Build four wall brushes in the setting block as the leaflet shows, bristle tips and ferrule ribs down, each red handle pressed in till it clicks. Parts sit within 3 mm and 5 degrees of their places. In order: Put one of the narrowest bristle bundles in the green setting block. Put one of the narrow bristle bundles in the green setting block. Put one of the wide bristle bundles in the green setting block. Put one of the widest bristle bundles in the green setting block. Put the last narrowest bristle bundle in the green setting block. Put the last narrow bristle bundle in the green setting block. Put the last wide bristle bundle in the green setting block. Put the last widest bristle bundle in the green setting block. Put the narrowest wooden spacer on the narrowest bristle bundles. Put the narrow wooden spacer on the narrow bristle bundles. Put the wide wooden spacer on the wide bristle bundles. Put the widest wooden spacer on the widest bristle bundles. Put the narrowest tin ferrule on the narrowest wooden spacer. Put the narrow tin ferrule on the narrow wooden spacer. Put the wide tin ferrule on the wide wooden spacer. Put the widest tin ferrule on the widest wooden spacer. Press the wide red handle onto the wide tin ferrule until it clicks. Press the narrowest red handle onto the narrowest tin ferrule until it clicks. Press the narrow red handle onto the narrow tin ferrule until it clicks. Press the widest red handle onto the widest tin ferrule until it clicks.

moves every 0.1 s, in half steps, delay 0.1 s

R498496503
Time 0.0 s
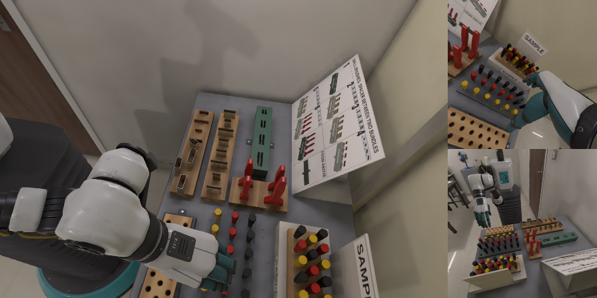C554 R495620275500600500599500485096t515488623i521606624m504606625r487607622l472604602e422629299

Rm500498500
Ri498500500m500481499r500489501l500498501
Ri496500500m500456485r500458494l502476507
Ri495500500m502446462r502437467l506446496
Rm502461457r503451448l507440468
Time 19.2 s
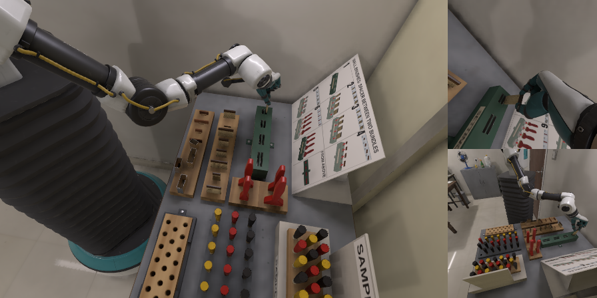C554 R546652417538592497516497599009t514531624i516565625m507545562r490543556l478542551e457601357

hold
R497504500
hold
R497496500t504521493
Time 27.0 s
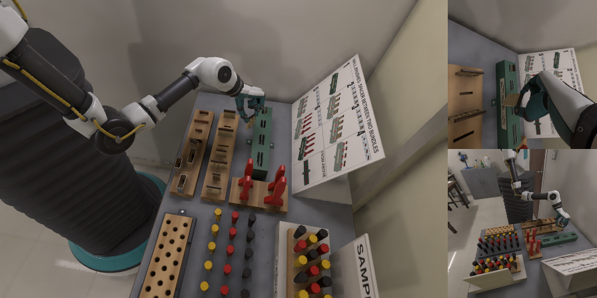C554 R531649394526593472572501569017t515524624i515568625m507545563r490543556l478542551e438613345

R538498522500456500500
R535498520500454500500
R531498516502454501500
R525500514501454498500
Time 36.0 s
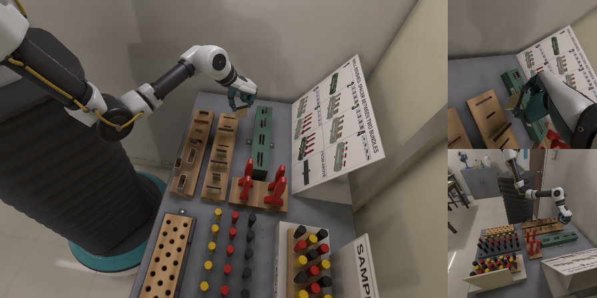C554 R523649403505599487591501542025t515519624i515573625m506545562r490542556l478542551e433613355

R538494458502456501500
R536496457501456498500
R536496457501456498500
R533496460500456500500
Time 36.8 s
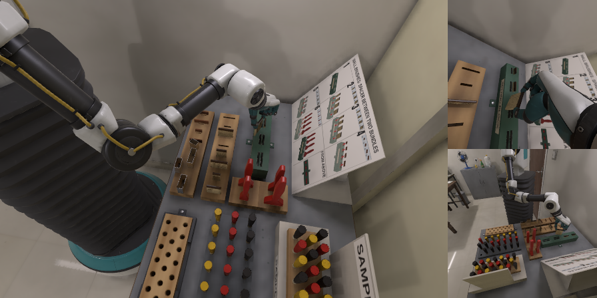C554 R537649388512599492551501586025t514519624i515573625m506545562r490542556l478542551e452605329

R521500476501454498500
R515498481501456498500
R508498486500460500500
R503496492500472500500
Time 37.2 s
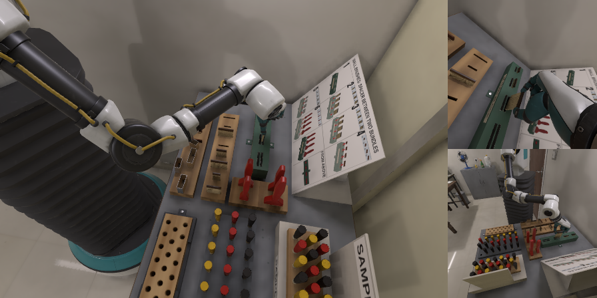C554 R541650383514599496525500597025t514519624i515573625m506545562r490542556l478542551e459599325

hold
R497498500502496501500
R497496500
R497496500500500500500
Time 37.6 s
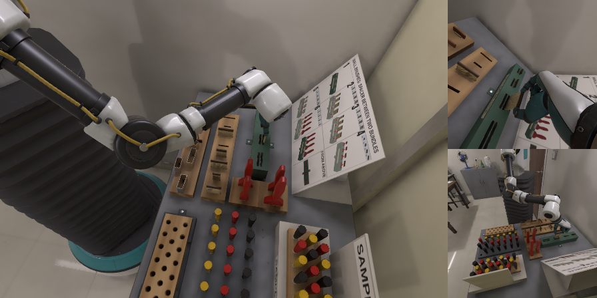C554 R542650383513599498515500599025t514519624i515573625m506545562r490542556l478542551e462597325

hold
R497504500501500498500
R497510500
R497518500
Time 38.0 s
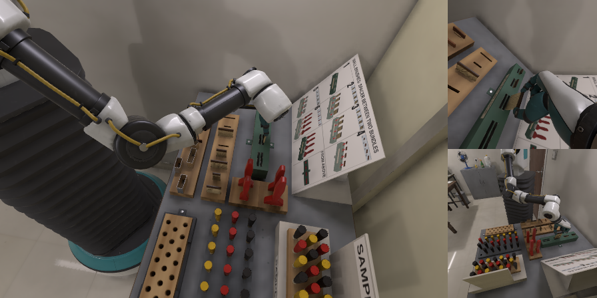C554 R542651383514599499515499599025t514519624i515573625m506545562r490542556l478542551e462597325

R497518500
hold
R496502502
hold
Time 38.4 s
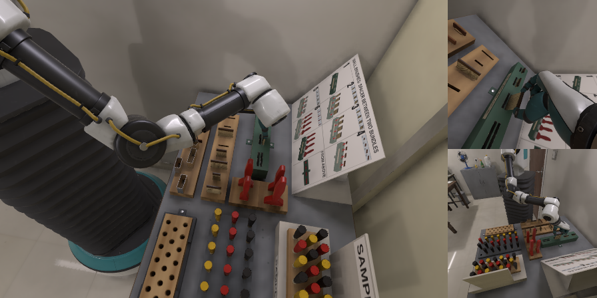C554 R542654383514599499515499599025t514519624i515573625m506545562r490542556l478542551e462598326

hold
hold
R498530499
R498558499
R497560500
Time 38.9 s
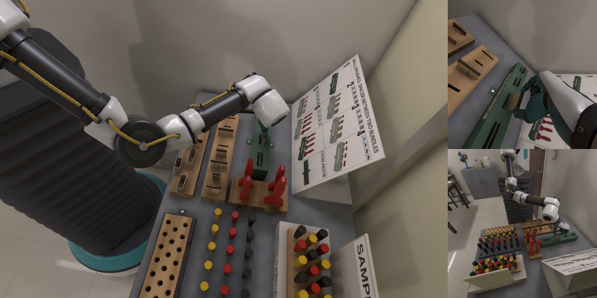C554 R542655383514599499515499599025t514519624i515573625m506545562r490542556l478542551e461598327

R499532502
R497512500
hold
hold
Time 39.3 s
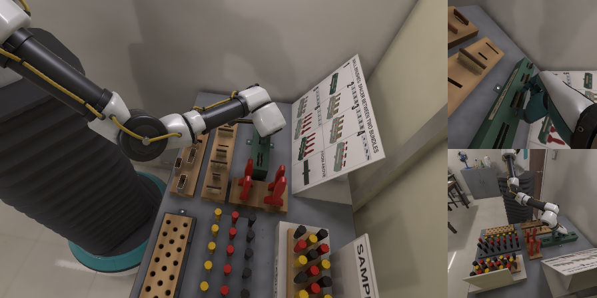C554 R542664383514599499515499599025t514519624i515573625m506545562r490542556l478542551e461599331

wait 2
R497498500t501511498i502489498
R497496500t500501500i500500501
Rt500498500i500502500
R497492500t500496500i500504500
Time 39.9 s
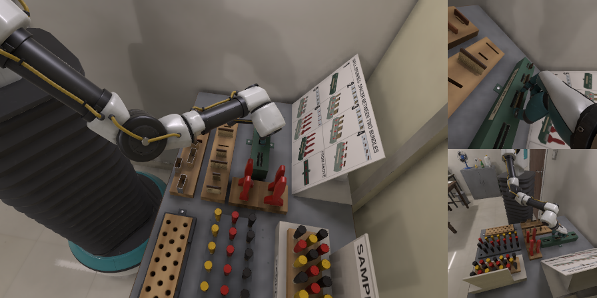C554 R541664383514599499515499599027t514518624i515575626m506545562r490542556l478542551e461599331

R497478500t500490500i500510499m500499503r500499502l500499501
R497462500t500490500i500510499m500499507r500497503l500500503
R494462501501492498500t501494500i500506500m500499508r500499506l500499503
R489474501502484497500m500500506r500500504l501498506
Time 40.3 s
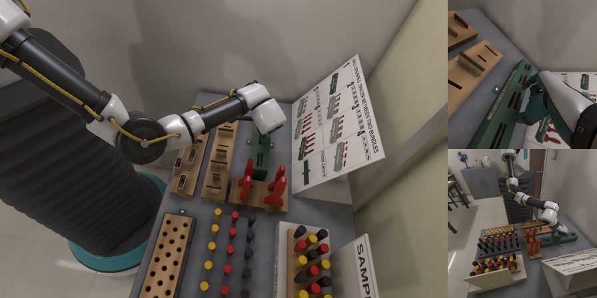C554 R541660383514599499515499599041t514508624i515585625m506544568r490540559l478541553e461599329

R482484504504472495500m500500505r500500503
R476486504504464495500r500500502l500500503
R471488505505458494500r500500502l500500502
R468490505505458494500r500500502
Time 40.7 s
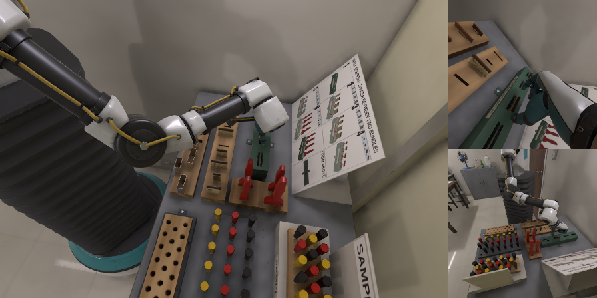C554 R538657383517599504496497600042t515508624i515585626m506543574r490540563l478540558e462598327

R465494506505456494500r500500502
R462494506504456495500r500500502
R461494508504456495500
R458496508504458495500
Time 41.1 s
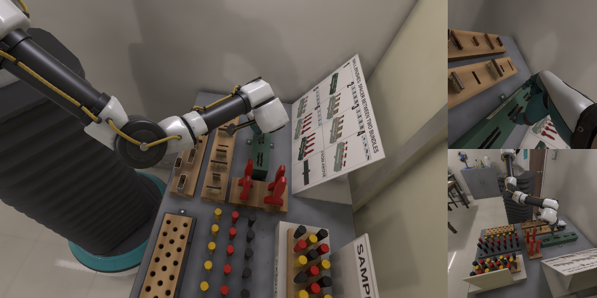C554 R532657385519598512468495594042t515508624i515585626m506543574r490540566l478539559e462597325

R457496510505456494500
R455498508505456494500
R457498510505456494500
R458498508504458495500
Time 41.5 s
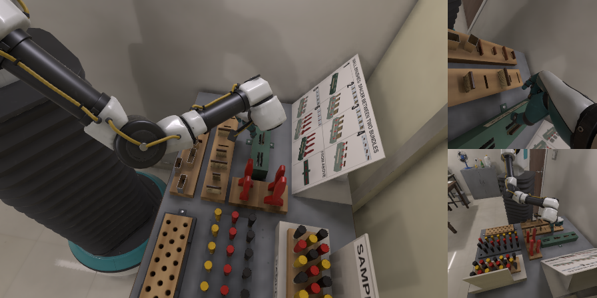C554 R524657387519596520442494581042t515508624i515585626m506543574r490540566l478539559e462597326

R458496508504458495500
R459496507502458494500
R461498508503456492500
R464500507504456495500
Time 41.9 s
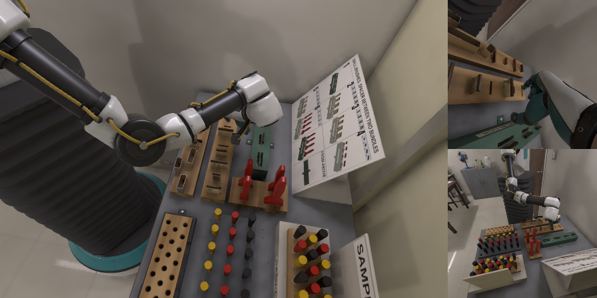C554 R517657389516595527422496562042t515508624i515585626m506543574r490540566l478539559e461599328

R469500507504456495500
R472500506504458495500
R475500506505458494500
R479500504502458494500
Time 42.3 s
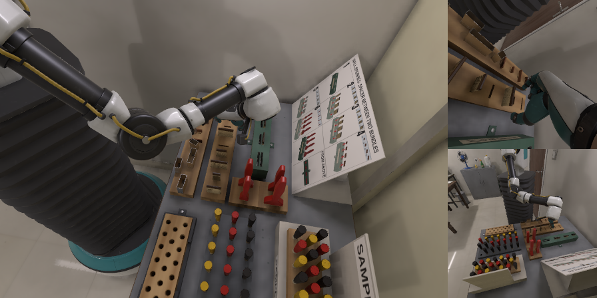C554 R511657390511594534407497537042t515508624i515585626m506543574r490540566l478539559e461600332

R485498503502464494500
R489502501502474497500
R494516501
R496534499500496500500
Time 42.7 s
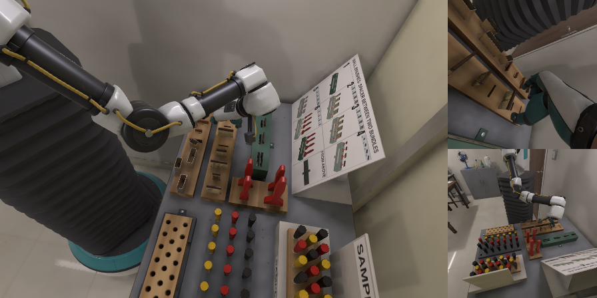C554 R509658391506592538401500516042t515508624i515585626m506543574r490540566l478539559e461600338

R497534500
R497524500
R497510500
hold
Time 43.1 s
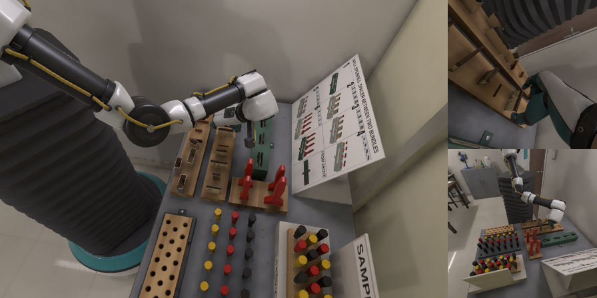C554 R508664391506593537401500515042t515508624i515585626m506543574r490540566l478539559e461600341

R498498499
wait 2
Rt500511500i500490500
Rt500506500i501496500
Ri500498500
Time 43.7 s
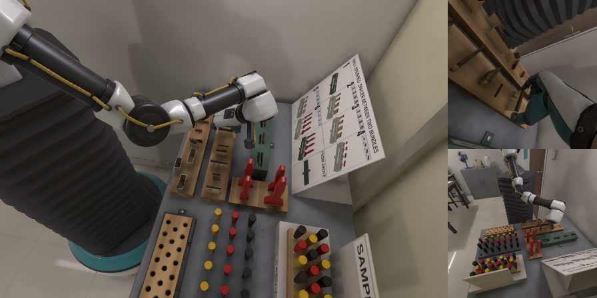C554 R509665391506593537401500516038t515510624i515583626m506543574r490540566l478539559e461600342

Rt500503500i501495499
Rt501511499i501486498m500500498r500500498l501500498
Rt501519497i502479496m500500497r500500497
Rt501522496i501479496m500500497r500500497l501500497
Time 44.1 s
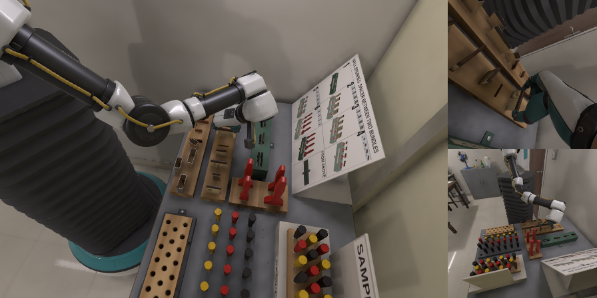C554 R509665391506593537401500516033t515513624i515579625m506543573r490540565l479539559e461600342

Rt501523496i502478496m500500497r500500497
Rm500500497r500500497l501500498
Rm500500497r500500497l500500498
R499480502m500500497r500500497l500500498
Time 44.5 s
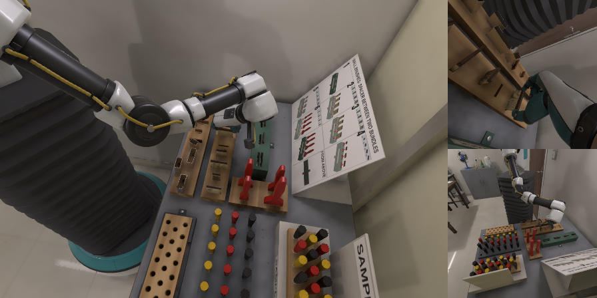C554 R509665391506593537401500516032t515514624i515578625m506544569r490540562l479539556e461600342

R499450502
R500434497500506500500m500500497r500501497l500501498
R503440492500518500500
R508454486500530500500
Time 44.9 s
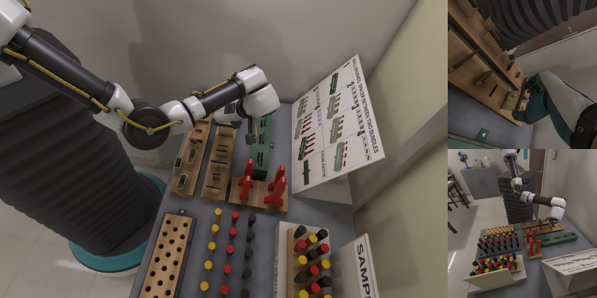C554 R509658391506593537401500517032t515514624i515578625m506544566r490540558l479540553e461600338

R513464483500540500500m500501498r500501499l500501499
R517470478500544500500
R522476474500546500500
R528482471502544501500r499501499l500501499
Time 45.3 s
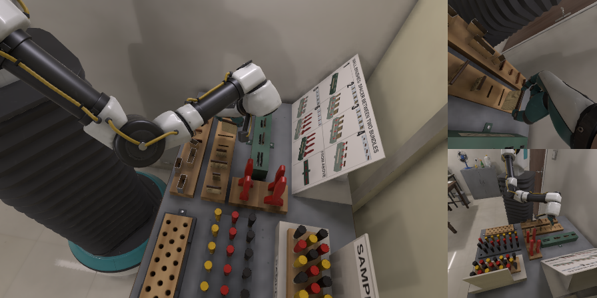C554 R512651387515593534408500539032t515514624i515578625m506544563r490541557l478541552e461598325

R529490469503544500500
R533494467501544498500
R534496466500546500500
R535496464500546500500
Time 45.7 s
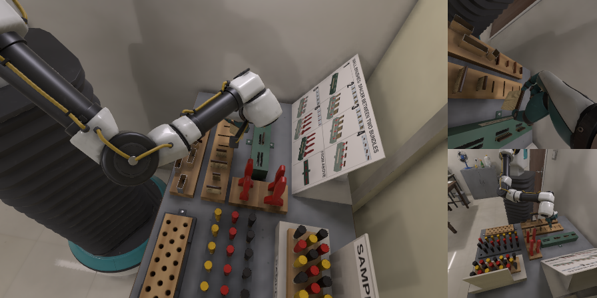C554 R518649381524593529424500564032t515514624i515578625m506545563r490542556l478542551e460594313

R535498464500544500500
R535498464501544498500
R537496465501544498500
R534496466500546497500
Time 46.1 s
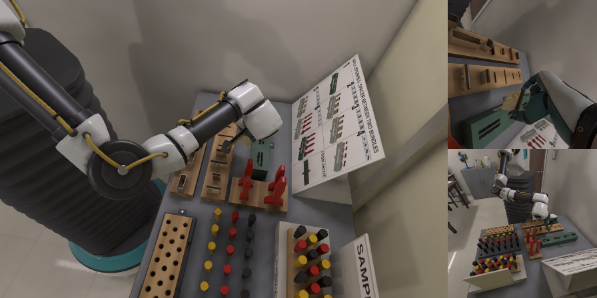C554 R526649374531593520446500584032t515514624i515578625m506545563r490542556l478542551e460589304

R533498467498546499500
R531500471500546500500
R530500475500544500500
R524500478500544500500
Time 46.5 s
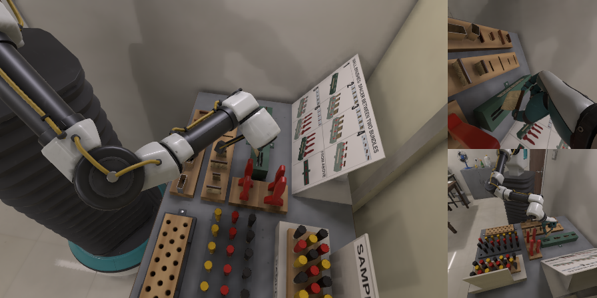C554 R533649367536593510474500596032t515514624i515578625m506545563r490542556l478542551e459586298

R521500483498544499500
R515500487498544499500t503523496r500501500
R511500493500540497500
R504498498501530498500
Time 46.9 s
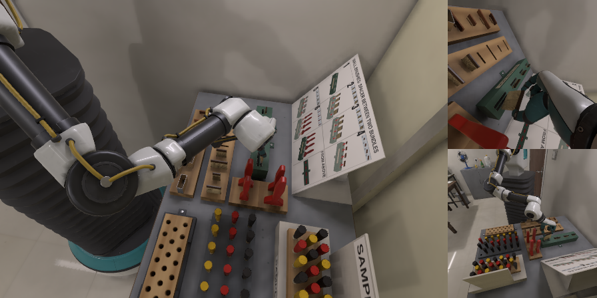C554 R537650363537593499502500600032t515514624i515578625m506545563r490542556l478542551e456587296

hold
hold
hold
hold
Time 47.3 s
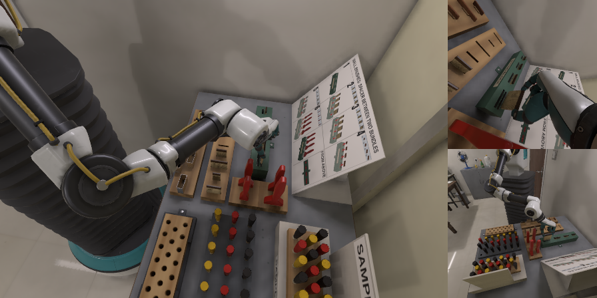C554 R538650362537593495515499599032t517514624i515578625m506545563r490543556l478542551e454589296

R497498500
R497502500497500500500
R499508502496500499500
R500514503494500501500t500523496
R499518502
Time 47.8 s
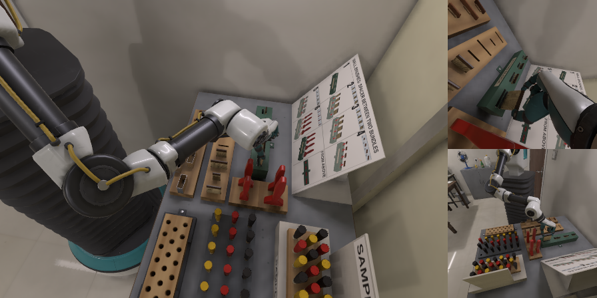C554 R538651362537593493515501599032t517514624i515578625m506545563r490543556l478542551e454590297

R499514502
R497508500
hold
hold
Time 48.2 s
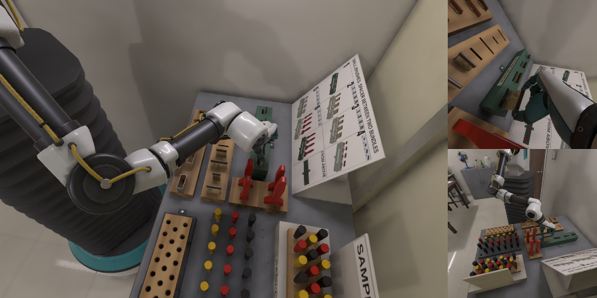C554 R538654362537593492515502599032t515514624i515578625m506545563r490543556l478542551e453592299

R499530502
R499558502
R499562502
R499536502
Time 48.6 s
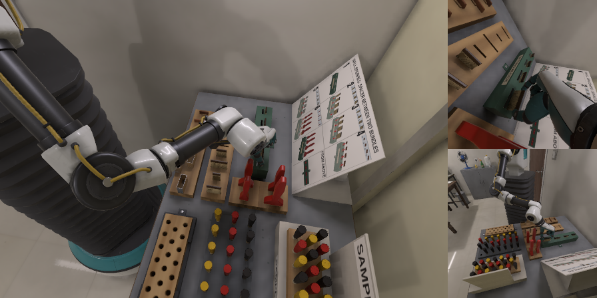C554 R538661362537593492515502599032t516515624i515579625m506545563r490543556l478542551e452595303

hold
R497502500
hold
hold
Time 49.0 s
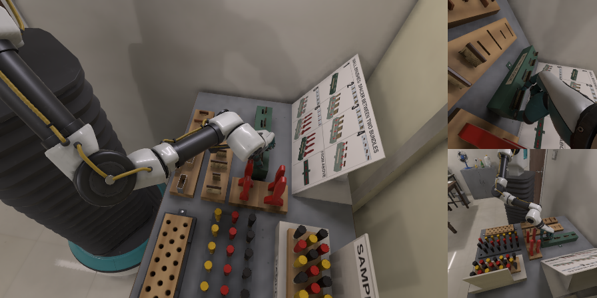C554 R538664362537593492515502599032t515514624i515578625m506545563r490543556l478542551e451598305

R497498500t501517498i501483498
Rt500506500i500494500
R499496502t500499500i500501500
R499492502t500497500i501503500
R499478502t500495500i501505500
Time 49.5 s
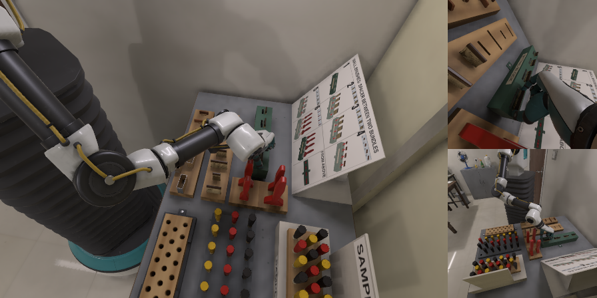C554 R538664362537593492515502599035t515513625i514580625m506545563r490543556l478542551e451598305

R499464502t500495500i501505500m500499505r500498503l501498502
R499468502t500497500i500503500m500498507r500498506l500499503
Rm500499507r500498506l501498506
Rm500500506r500500502l500499503
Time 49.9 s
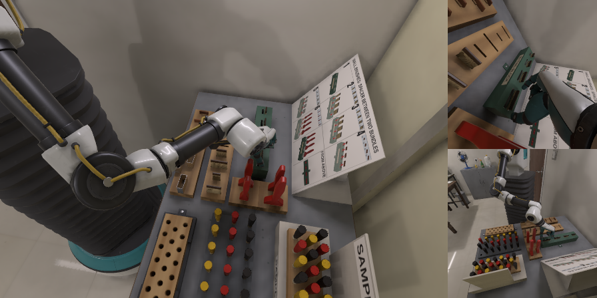C554 R538659362537593492515502599041t515508625i515585625m506543569r490541560l478541553e451596303

Rm500501504r500500502
R499496502r500500502l500500502
Rm500500501
R497496500500498500500t500505500i500494500m500500501r500500503l501500503
R490492500500486500500t500511500i500488500
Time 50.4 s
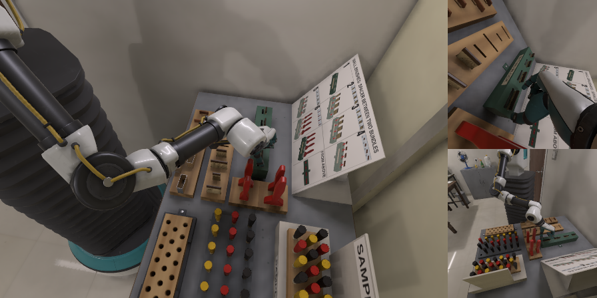C554 R538659362537593492515502599042t515508625i515585625m506544573r490541564l478539558e451595303

R482488501499474502500i500488500
R473484502499464502500t500510500i500495500
R466486501498458503500t500503500i500498500
R460488499498456503500t500508498i501488498m500500499r500500499l500500499
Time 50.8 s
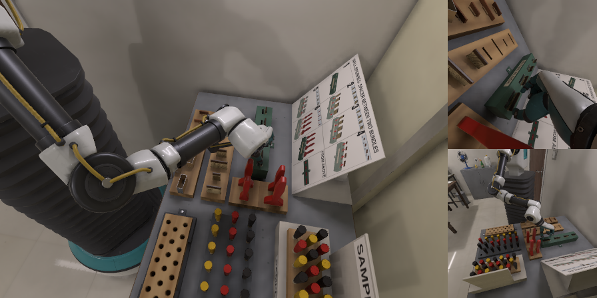C554 R535658362537593497501503600025t515519625i515573625m506544574r490541566l479539559e453592300

R456490498499454504500t500503500i500497500m500500501r500499500l500499500
R452494496499454504500t500512498i501489498m500500499r500500499l500500499
R451496492498454506500t500498501i500502501m500500501r500500501l500500501
R449496488498456506500t499497501i499504501
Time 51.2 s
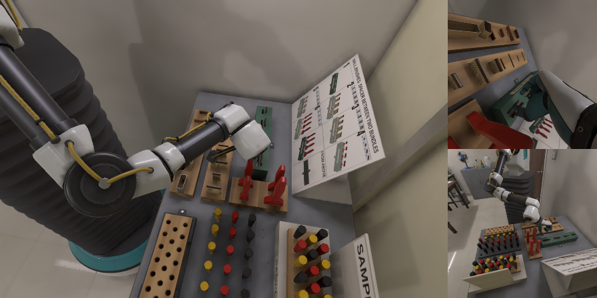C554 R527657362535594507472504596014t515526624i516567625m506543574r490540565l478539559e456587296

R448496485498456506500t500495501i499506501
R449496481498456503500
R452496478498456503500
R452498473499456504500
